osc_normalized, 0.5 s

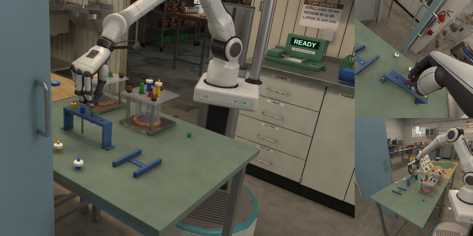R 612 -419 159, 0 -1 -100, 94 -34 0, 8, tips 21 50 177, 34 80 179, 9 79 178, -14 58 82, -31 58 74. Base. Camera 1745 91 611, -92 -16 -37, -21 97 11

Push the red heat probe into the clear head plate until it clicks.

[-0.205, -0.065, 0.371, -0.005, -0.006, -0.006, 1.00, 0.000, 0.001, -0.006, 0.000, 0.000, 0.000, 0.000, 0.000, 0.000, 0.002, 0.018, -0.007, -0.003, 0.006, -0.004, 0.000, 0.000, 0.000]
